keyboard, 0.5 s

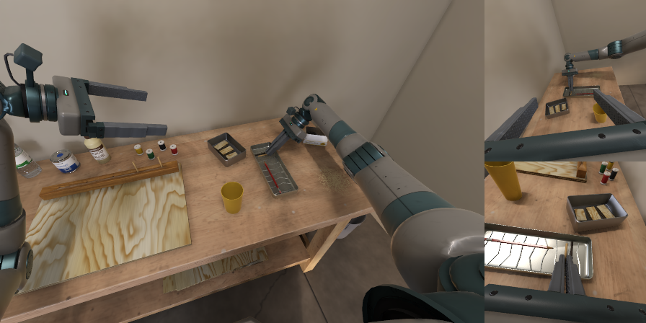R 120 621 661, -61 77 -18, -28 0 96, 4. L -216 268 422, 72 44 54, 54 14 -83, 128. Camera 648, 0 72 70, 100 0 0

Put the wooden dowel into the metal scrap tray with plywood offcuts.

R> a48 r43 w3 e17 x4
